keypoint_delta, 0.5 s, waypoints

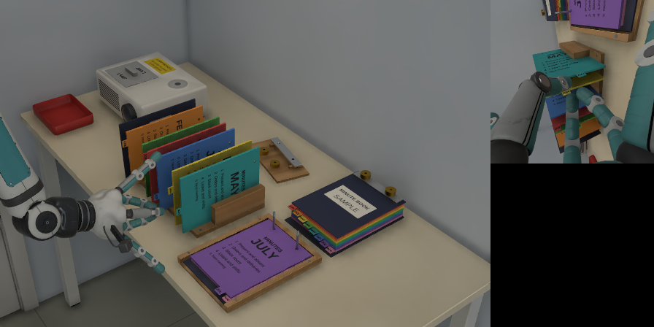R -180 883 1105, 75 37 55, -66 47 58, 12, tips 0 -14 147, 112 -37 130, 8 11 146, -8 12 147, -111 -36 131. Base. Camera 1756, 0 57 82, 100 -1 0

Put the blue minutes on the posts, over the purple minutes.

R489506603460509545460479542t500500500i501500500m500499499r500500500l498499498 B500500500
